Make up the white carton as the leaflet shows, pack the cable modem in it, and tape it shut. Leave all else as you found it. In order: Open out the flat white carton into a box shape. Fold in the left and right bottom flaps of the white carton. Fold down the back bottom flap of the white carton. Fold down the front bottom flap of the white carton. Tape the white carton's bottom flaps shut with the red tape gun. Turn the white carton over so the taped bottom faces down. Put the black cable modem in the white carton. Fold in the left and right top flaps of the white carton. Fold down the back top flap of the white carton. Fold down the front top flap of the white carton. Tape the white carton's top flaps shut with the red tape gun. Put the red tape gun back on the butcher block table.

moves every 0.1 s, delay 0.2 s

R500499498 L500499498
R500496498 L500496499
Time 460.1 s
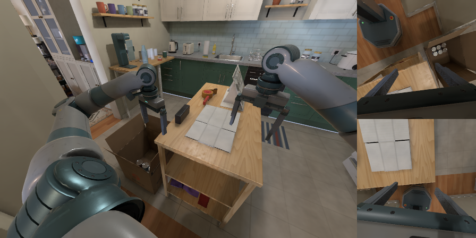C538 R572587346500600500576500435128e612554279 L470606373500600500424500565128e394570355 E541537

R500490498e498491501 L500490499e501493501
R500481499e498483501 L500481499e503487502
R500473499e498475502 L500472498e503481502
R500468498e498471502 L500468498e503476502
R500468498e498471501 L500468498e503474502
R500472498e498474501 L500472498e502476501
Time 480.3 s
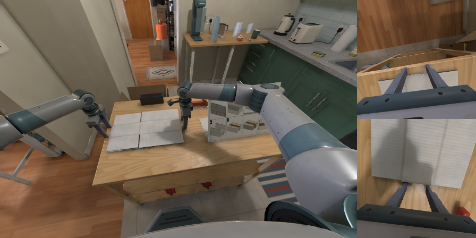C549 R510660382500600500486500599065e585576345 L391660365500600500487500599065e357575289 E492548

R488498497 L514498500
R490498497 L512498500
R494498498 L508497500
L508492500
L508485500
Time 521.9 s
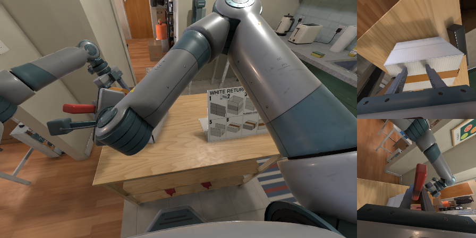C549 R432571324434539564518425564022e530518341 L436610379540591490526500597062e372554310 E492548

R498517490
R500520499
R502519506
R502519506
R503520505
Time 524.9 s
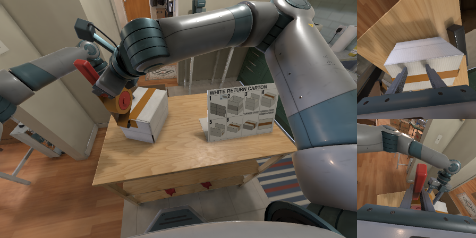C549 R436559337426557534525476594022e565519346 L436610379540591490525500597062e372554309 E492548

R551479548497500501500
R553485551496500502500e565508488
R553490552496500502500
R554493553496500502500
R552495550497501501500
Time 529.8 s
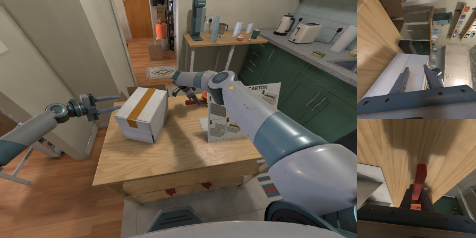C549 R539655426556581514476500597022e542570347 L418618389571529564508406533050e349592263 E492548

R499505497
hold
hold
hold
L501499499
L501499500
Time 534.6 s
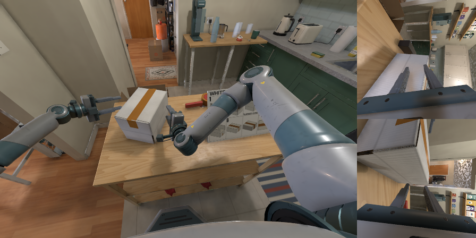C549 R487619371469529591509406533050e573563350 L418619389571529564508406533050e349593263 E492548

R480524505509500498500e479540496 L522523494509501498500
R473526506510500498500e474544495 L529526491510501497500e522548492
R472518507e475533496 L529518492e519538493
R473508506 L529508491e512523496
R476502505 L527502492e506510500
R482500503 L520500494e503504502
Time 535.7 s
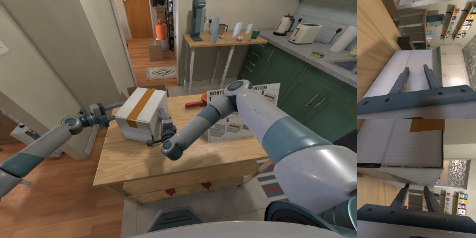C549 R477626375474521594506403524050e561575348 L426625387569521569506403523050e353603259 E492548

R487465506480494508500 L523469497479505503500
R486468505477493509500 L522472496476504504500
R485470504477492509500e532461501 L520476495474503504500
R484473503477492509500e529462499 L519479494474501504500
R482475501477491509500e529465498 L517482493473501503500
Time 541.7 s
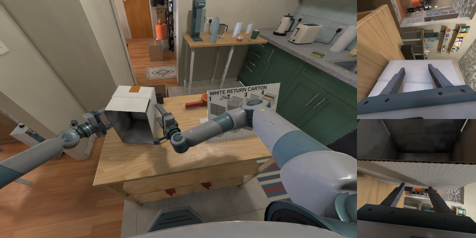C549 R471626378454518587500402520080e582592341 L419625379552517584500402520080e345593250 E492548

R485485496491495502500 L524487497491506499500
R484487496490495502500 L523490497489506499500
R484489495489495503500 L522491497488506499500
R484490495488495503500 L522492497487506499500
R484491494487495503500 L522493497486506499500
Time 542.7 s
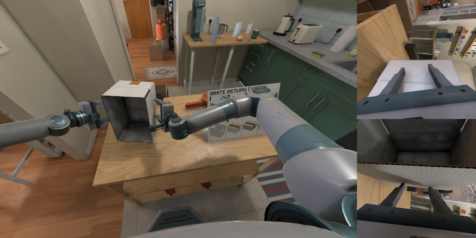C549 R471619378455539580502410544080e582580345 L419618379552538577501410543080e341555264 E492548

R481497489476497506500 L519499494475507499500
R480498489475498507500 L518501493474507499500
R480500488475498507500 L518503493474507499500e524471533
R480502488475499507500 L517505492473506499500e522483531
R479505489475499508500 L517508492473506499500e521495532
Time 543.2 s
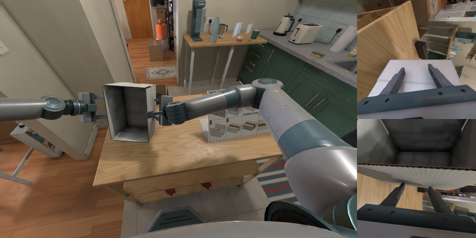C549 R470619376456562565505429571080e582570347 L418619378553561559504429570080e349529277 E492548

R479507489475499508500 L516511492473505499500e521503534
R479509489476499509500 L516514492473505499500e521511536
R480510490476500509500 L517515492473505498500e521518537
R480512491476500509500 L517517493474504498500e523522539
R481514492475500509500 L518519493474504498500e524527539
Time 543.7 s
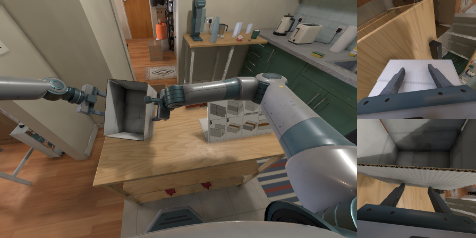C549 R468623373456578545509454588080e582567347 L417622377553577536508453588080e355525284 E492548

R481516493475500509500 L518521493474503499500e527532542
R482518493476501510500 L519522494474503499500e530536543
R482520495476501510500 L519524494474502499500e533542545
R483523496476501510500 L520528495474502498500e538548546
R484526498477501509500 L521531496475501498500e540552542
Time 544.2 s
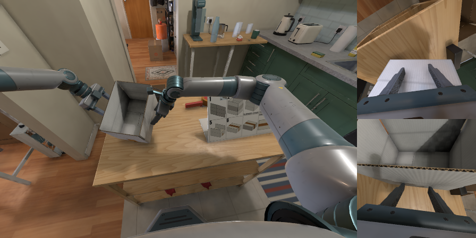C549 R466631370453587515512489599080e582570347 L415630376550587504512489599080e365535300 E492548

R484527499480501509500 L521532496478501498500e540555539
R484525499485501508500e488524496 L522529496483500497500e534552530
R485520498e489525496 L522524495489500497500e525543518
R485512498e492519496 L522517495
R484505498e493515497
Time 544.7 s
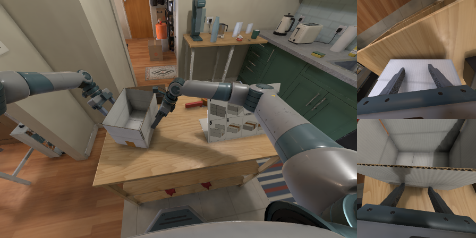C549 R466643369450586490513518597080e579579345 L415642376547586479513518598080e377551312 E492548

hold
hold
hold
hold
L522499496
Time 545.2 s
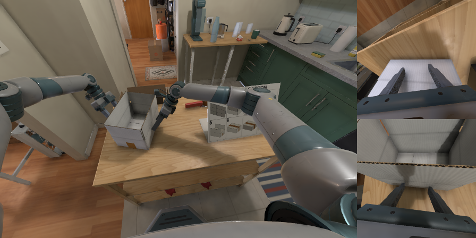C549 R466646369449585489513520597080e579581345 L415646376546586476513520597080e378554313 E492548

R492496498 L515499497
R506496496 L500499499e502523501
R517489490502502504540 L488492497501500495540e492517493
R523477482506501501540 L479479490505499497540e473500479
R524463474509501497540 L472463481510499500537
R517449467513500494518 L477448473514499502500
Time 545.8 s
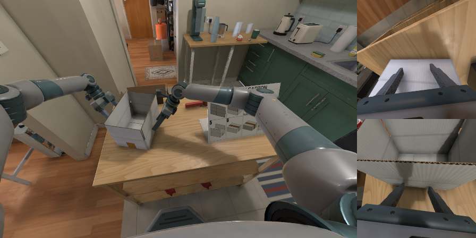C549 R469644367447584491514519597109e585580343 L412644375549584477513519597120e375556310 E492548

R512443463515500492500 L481441467517500504500
R509440462516500491500 L484438465518500504500e450456436
R508438463516500490500 L485437465518500504500
R508437463516500490500 L486436465518500504500
R508436463516500490500 L486436465517500504500
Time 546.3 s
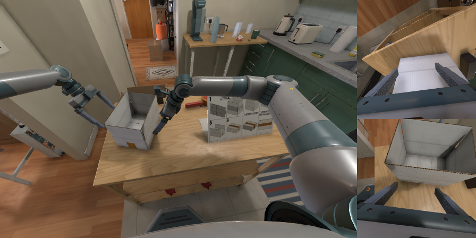C549 R474623355455589509515498599127e590564346 L404623364545589496512498599128e353540287 E492548

R509436462516500490500e474438506 L485436465517500505500e471480434
R508445467514500491500e474443504 L487444469515501504500e478487444
R507463478 L492462479e487492463
L497481489505501501500
hold
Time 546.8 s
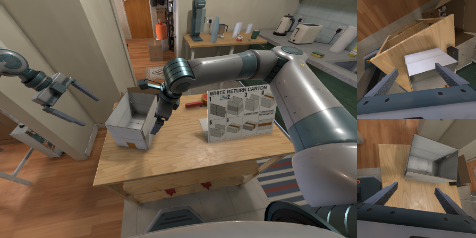C549 R477602343465590526514478597127e583546348 L398602353540591516513478597128e343533265 E492548

R502498500
L502498499
hold
hold
hold
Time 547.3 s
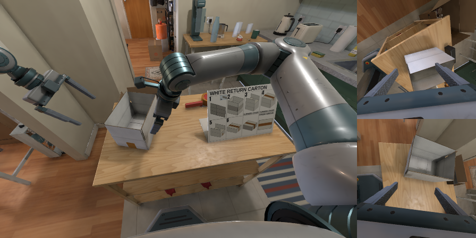C549 R477599341467590527513476596127e580540348 L398599352539590517513476596128e341532260 E492548

R501499498 L501498498
R501499498
hold
hold
hold
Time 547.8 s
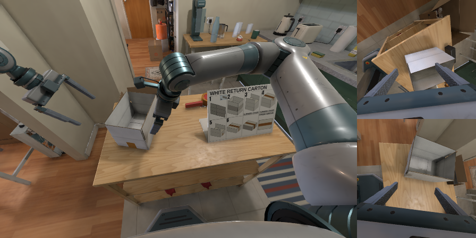C549 R477599341467590527513476596127e580540348 L398599351539590517513476596128e341532260 E492548

hold
R501499499 B500500501
B500500506
B500500518
L501499498 B500500532
B500500544
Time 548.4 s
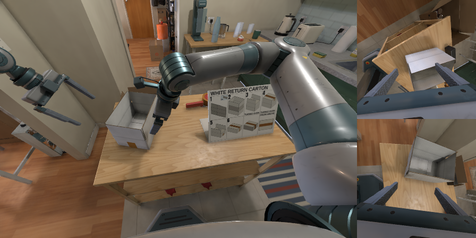C549 R477599341467590527513476596127e580540348 L398599351539590517513476596128e341532260 E492548

B500500555
B500500565
B500500572
B500500576
B500500578
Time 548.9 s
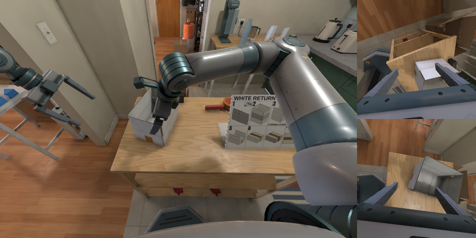C549 R477599340467590527513476596127e580540348 L398599351539590517513476596128e341532259 E492548

B500500576
B500500572
B500500565
B500500557
B500500545
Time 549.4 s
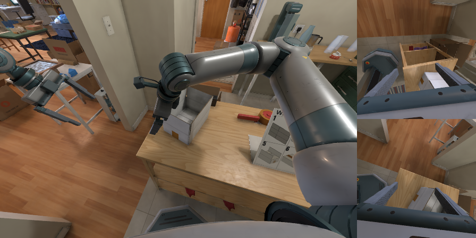C549 R477599341467590527513476596127e580540348 L398599351540590518513475596128e341532260 E492548

B500500532
B500500518
hold
hold
hold
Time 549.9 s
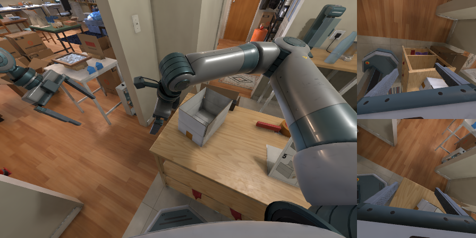C549 R477599341467590527513476596127e580540348 L398599351539590518513475596128e341532260 E492548

hold
hold
R520499514499502500500
R539500529497503499500
R556500542496505499500
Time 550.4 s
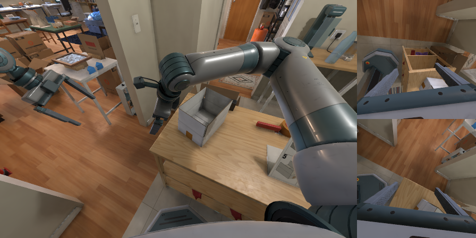C549 R478599341467590527513476596127e581540348 L398599351539590517513476596128e341532260 E492548

R562500546495505499500
R563500547495505499500
R563500547496505498500
R562500547496506498500e548504477
R563500547496506498500e544503477
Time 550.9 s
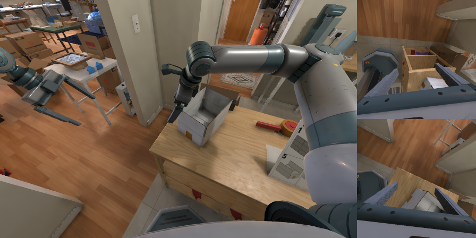C549 R497599357469592524518481596127e600543342 L398599351539590517513476596128e341532260 E492548

R564500548496506499500e538504478
R564500548496505499500e532503480
R564500548496505498500
R563499548496506498500
R563499547496506498500
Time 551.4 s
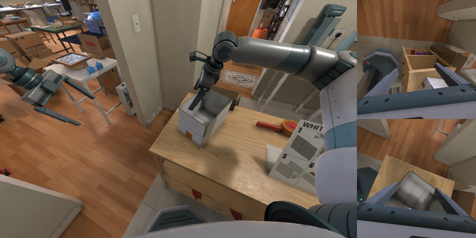C549 R524599378473594520525487596127e620545332 L398598351539590517513476596128e341532260 E492548

R563500547496506498500
R563500547496506498500 L501499499
R563500548496506498500e503501498
R563500547496506498500e498500502
R563500547496505498500e494498504
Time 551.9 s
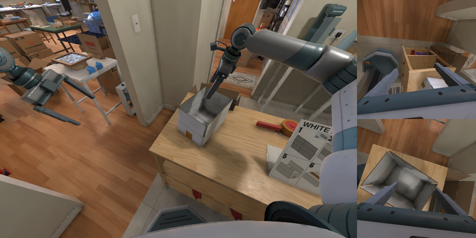C549 R548599397477596515532493594127e625546328 L398598351539590518513476596128e341532260 E492548

R563501547496505498500e487498510
R561501547496505498500e481497513
R559504545496506498500
R553511541497506498500
R543524533498505498500
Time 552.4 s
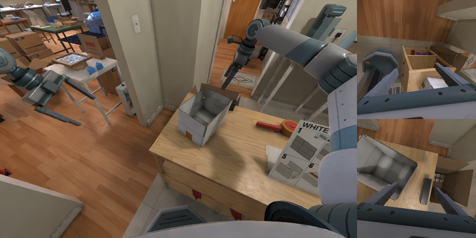C549 R572600415479597510538499592127e621545331 L398599351539590517513476596128e341532260 E492548

R531539524
R519556514
R510567508
R504575503e491535506
R502573502
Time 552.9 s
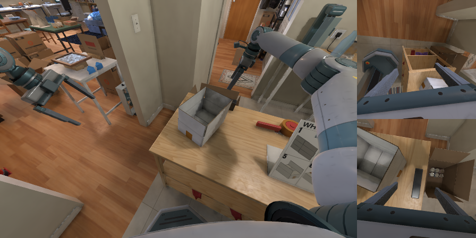C549 R584613425480598508542501591127e615550335 L398598351539590517513476596128e341532259 E492548

R501554500
R500531499
hold
hold
hold
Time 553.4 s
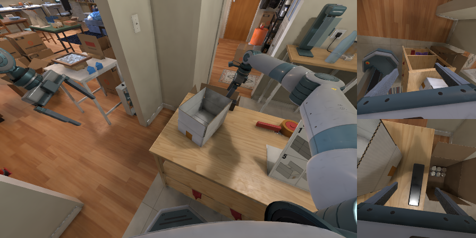C549 R584636426481598509542500591127e613562336 L398599351539590517513476596128e341532259 E492548

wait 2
R501499499
R500507499
R500521499499500500500
R498533500
R496539501
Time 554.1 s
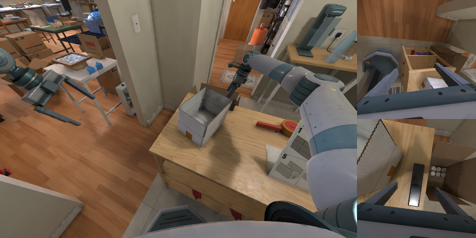C549 R584637426481598509542500591127e613563336 L398599351539590517513476596128e341532259 E492548

R495533501
R497521500
hold
hold
hold
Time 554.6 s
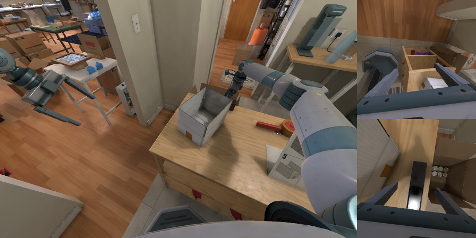C549 R583649426481598508542501591127e609569337 L398599351539590517513476596128e341532259 E492548

hold
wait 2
R499499500
hold
R499499500
hold
